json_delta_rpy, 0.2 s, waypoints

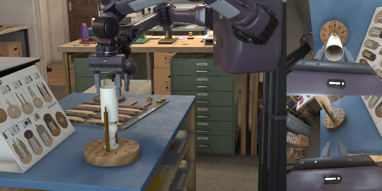R 497 -73 166, 8 76 -65, 84 -40 -36, 27. L 567 192 221, 1 0 -100, 92 -38 0, 56. Base. Camera 668 1697 574, -14 -96 -24, -99 15 -4

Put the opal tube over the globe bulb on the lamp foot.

{"right": {"position": {"x": 0.6, "y": -0.2, "z": -0.3}, "rotation": {"roll": 0.2, "pitch": -0.3, "yaw": 0.7}}, "left": {"position": {"x": 0.9, "y": -0.4, "z": -39.3}, "rotation": {"roll": 0.0, "pitch": -0.1, "yaw": -0.3}, "grip": 0.46}, "base": {"forward": -0.6, "left": 0.1, "turn_left": 0.0}}
